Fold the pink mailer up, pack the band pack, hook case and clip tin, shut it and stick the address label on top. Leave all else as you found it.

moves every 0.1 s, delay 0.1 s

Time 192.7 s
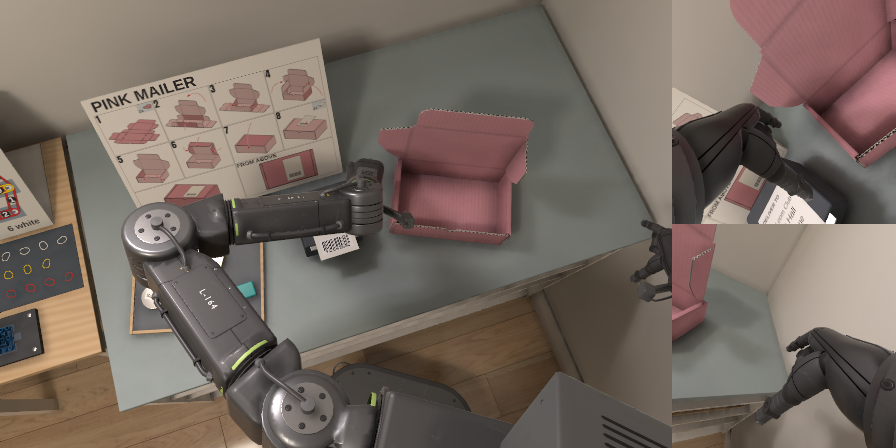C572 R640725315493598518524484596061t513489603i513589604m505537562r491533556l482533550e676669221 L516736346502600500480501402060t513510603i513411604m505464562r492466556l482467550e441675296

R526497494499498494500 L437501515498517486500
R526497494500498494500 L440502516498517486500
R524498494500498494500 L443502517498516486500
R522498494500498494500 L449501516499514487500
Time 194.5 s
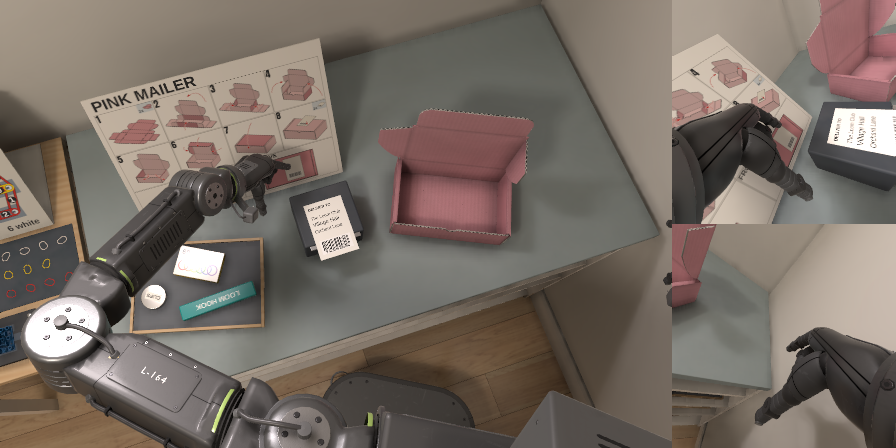C572 R646724315501599517507483598061t513489603i513589604m505537562r491533556l482533550e679665219 L472737339528596494461506408060t513510603i513411604m505464562r492466556l482467550e425667257

B470479560
B475483550
B482489535
R499501503 B492495516
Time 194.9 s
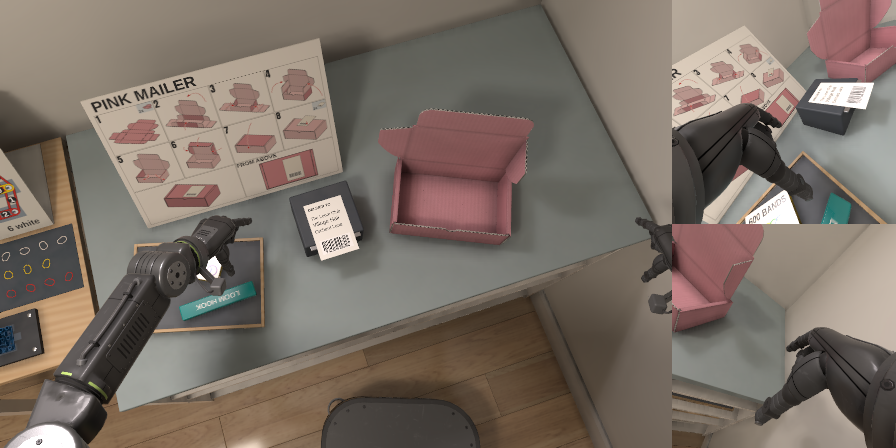C572 R636724316499599517493483598061t513489603i513589604m505537562r491533556l482533550e681666227 L461737315529596499475507403060t513510603i513411604m505464562r492466556l482467550e425667228

hold
hold
hold
hold
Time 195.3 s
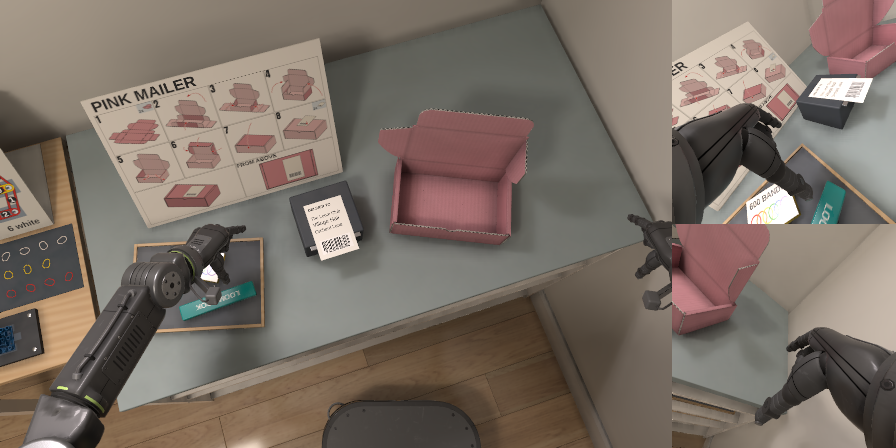C572 R635725317499599517492483598061t513489603i513589604m505537562r491533556l482533550e681666228 L460737315529596499476506403060t513510603i513411604m505464562r492466556l482467550e425667226

hold
hold
hold
hold
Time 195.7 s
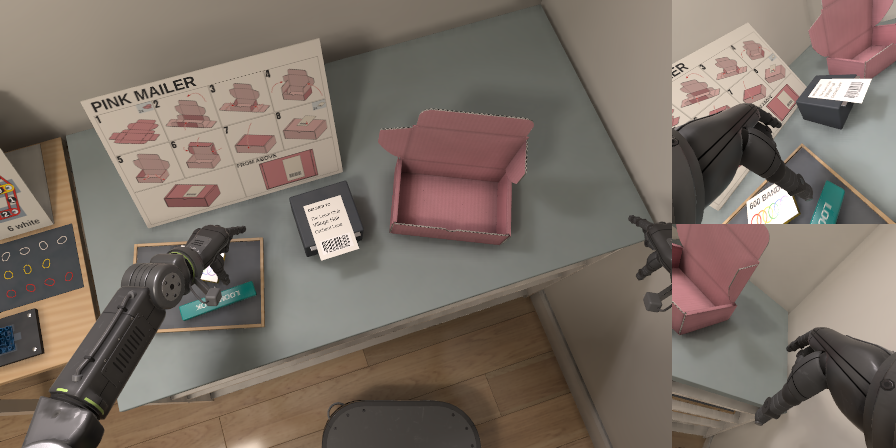C572 R636724317499599517492483598061t513489603i513589604m505537562r491533556l482533550e681666227 L460737314529596499476506403060t513510603i513411604m505464562r492466556l482467550e425667226

hold
hold
hold
hold
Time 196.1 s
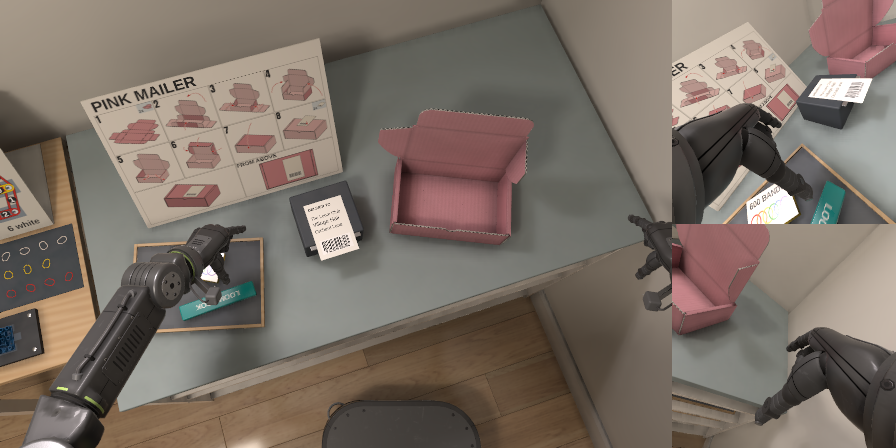C572 R635724317499599517492483598061t513489603i513589604m505537562r491533556l482533550e681666227 L460737314529596499476506403060t513510603i513411604m505464562r492466556l482467550e425667226

hold
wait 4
L489499499499499499500t500494501i500505501
L477499500498498497500
L460499501496496495500
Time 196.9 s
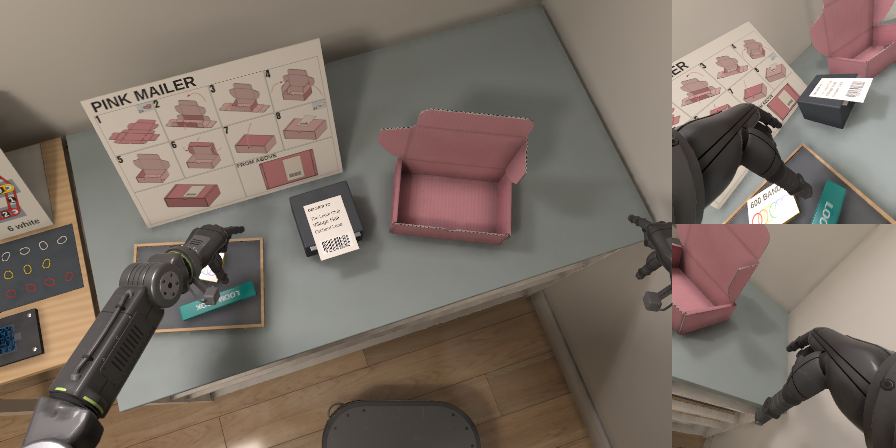C572 R636724317499599517492483598061t513489603i513589604m505537562r491533556l482533550e681666227 L457737314530595498477505403053t513506604i513415605m505464562r492466556l482467550e425667226

L450501501495496493500t500496501i500504501r500500499
L446510501494495492500t500499500i500501500
L452521501495496493500
L468530501497497496500t500501500
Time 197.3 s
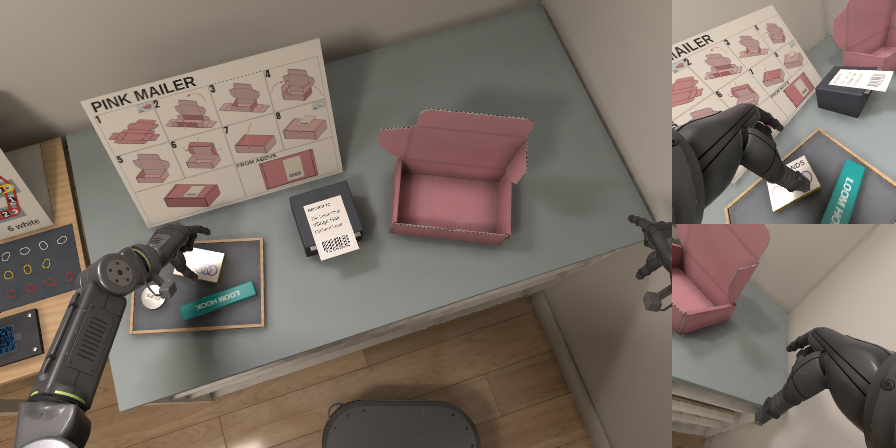C572 R635724317499599517492483598061t513489603i513589604m505537562r491533556l482533550e681666227 L440740314539592494482501402050t513503605i513418605m505464562r492466555l482467550e426669228

L484532500
L495523499
L500512499
hold
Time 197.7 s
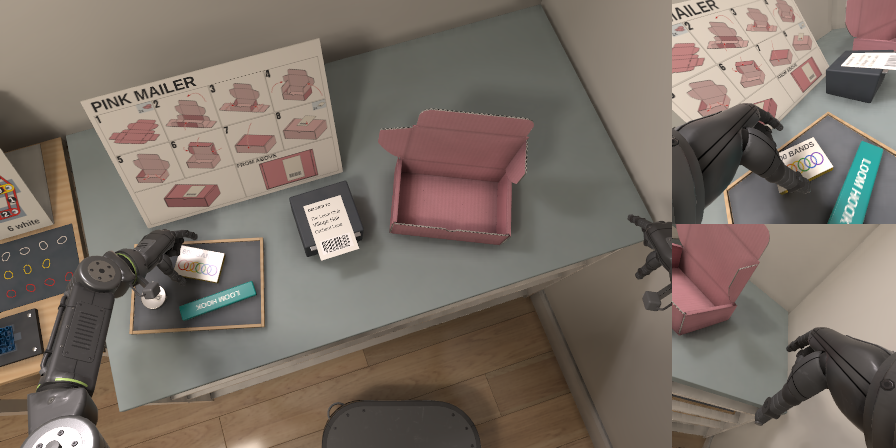C572 R635724317499599517492483598061t513489603i513589604m505537562r491533556l482533550e681666227 L436749315540591493483500401051t513504605i513417605m505464562r492466555l482467550e428674232

hold
hold
L500499499
hold
hold
hold
L501499499
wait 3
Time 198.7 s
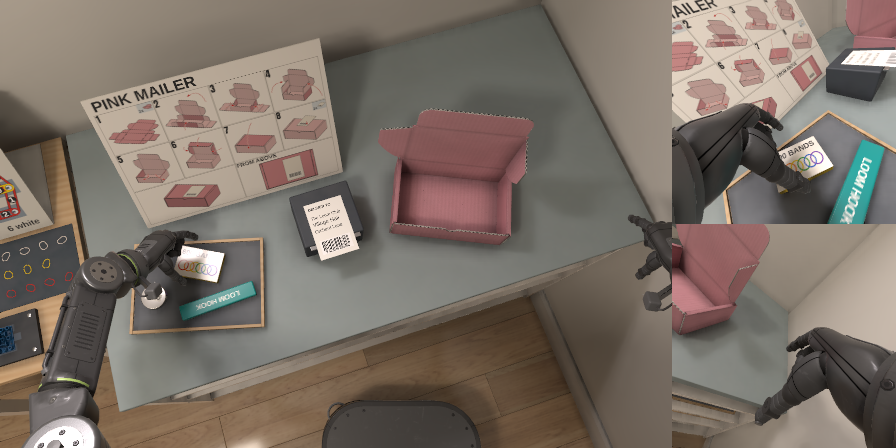C572 R635724317499599517492483598061t513489603i513589604m505537562r491533556l482533550e681666227 L436749315540591493483500401051t513504605i513417605m505464562r492466555l482467550e428674232

L502510500t500499500i500501500
L503520501
L503529502
L502530502500501500500
L502526500
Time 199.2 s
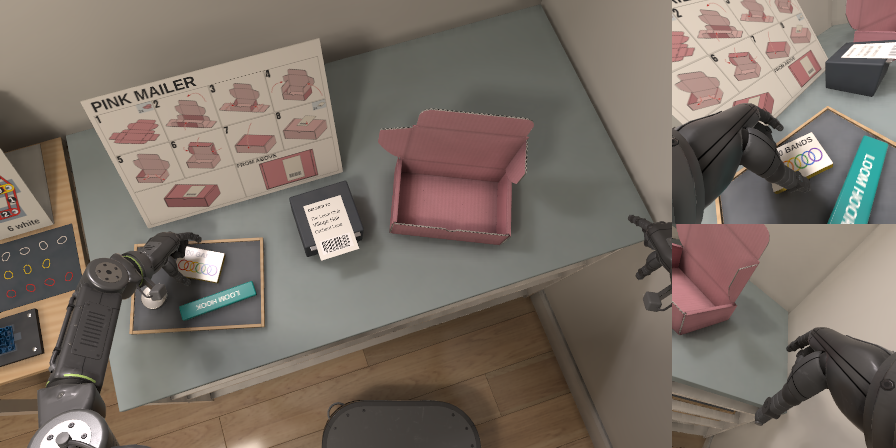C572 R635724317499599517492483598061t513489603i513589604m505537562r491533556l482533550e681666227 L437756315540591493483500401049t513503605i513418605m505464562r492466555l482467550e430679235

L501520499
L501511499
hold
hold
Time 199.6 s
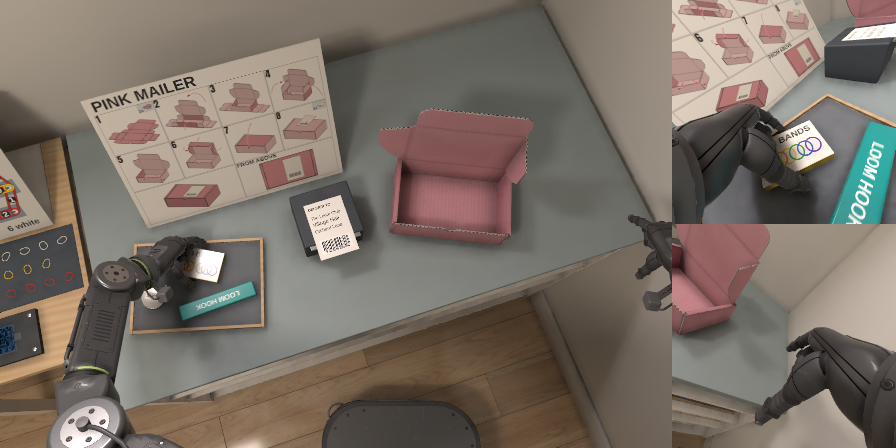C572 R635724317499599517492483598061t513489603i513589604m505537562r491533556l482533550e681665227 L437762316540591493482500402049t513503605i513418605m505464562r492466555l482467550e431682237

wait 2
Lt500495500i499507501
Lt500490500i499513501
Lt500489499
L500501498t500498500i500502500
